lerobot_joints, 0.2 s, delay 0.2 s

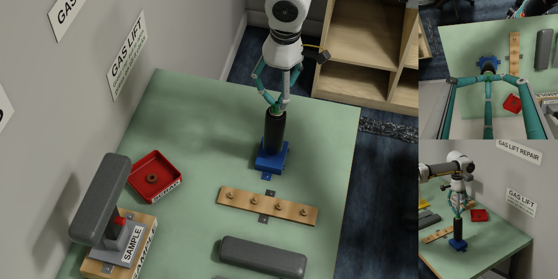R joints 126 24 -118 76 -60 84 125, 600 -65 227, 1 0 -100, -15 99 0, 8, tips 0 -11 199, 9 5 198, -9 5 199. Torso joints 295. Camera -22 435 1160, 53 -27 -80, -50 -87 -3
{"j1.pos": 125.6, "j2.pos": 24.0, "j3.pos": -118.1, "j4.pos": 75.5, "j5.pos": -59.8, "j6.pos": 84.1, "j7.pos": 124.6, "grip.pos": 5, "thumb_x.pos": 0.0, "thumb_y.pos": -10.6, "thumb_z.pos": 199.1, "index_x.pos": 9.0, "index_y.pos": 4.8, "index_z.pos": 198.4, "middle_x.pos": -9.1, "middle_y.pos": 5.0, "middle_z.pos": 198.6, "t1.pos": 294.7}

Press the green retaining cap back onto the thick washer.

{"j1.pos": 124.5, "j2.pos": 23.7, "j3.pos": -118.5, "j4.pos": 75.5, "j5.pos": -60.1, "j6.pos": 83.4, "j7.pos": 124.5, "grip.pos": 0, "thumb_x.pos": 0.0, "thumb_y.pos": -3.6, "thumb_z.pos": 197.2, "index_x.pos": 1.0, "index_y.pos": 0.8, "index_z.pos": 196.5, "middle_x.pos": -1.1, "middle_y.pos": 1.0, "middle_z.pos": 196.5, "t1.pos": 293.4}
